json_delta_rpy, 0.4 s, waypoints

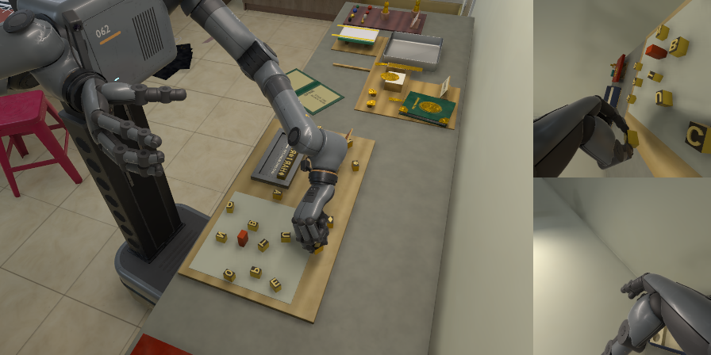R 515 -280 522, 89 43 -12, 44 -90 4, 96, tips 17 -13 122, 29 106 123, 6 107 125, -18 107 121. L 655 -73 71, 50 -25 -83, 23 96 -15, 9, tips 17 -28 123, 25 -64 125, 6 -44 70, -13 -40 62. Camera 864 -556 849, -39 56 -73, 85 53 -5

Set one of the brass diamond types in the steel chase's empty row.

{"right": {"position": {"x": -0.6, "y": 0.8, "z": 0.4}, "rotation": {"roll": -0.1, "pitch": 0.0, "yaw": 0.0}}, "left": {"position": {"x": -66.4, "y": 45.9, "z": 56.7}, "rotation": {"roll": 0.0, "pitch": 0.1, "yaw": -14.2}, "grip": 0.00, "thumb": {"thumb_x": 1.2, "thumb_y": -4.9, "thumb_z": -0.7}, "index": {"index_x": 0.0, "index_y": 4.9, "index_z": -1.2}, "middle": {"middle_x": 0.0, "middle_y": 0.0, "middle_z": -1.8}, "ring": {"ring_x": 0.1, "ring_y": 0.0, "ring_z": -0.3}}}
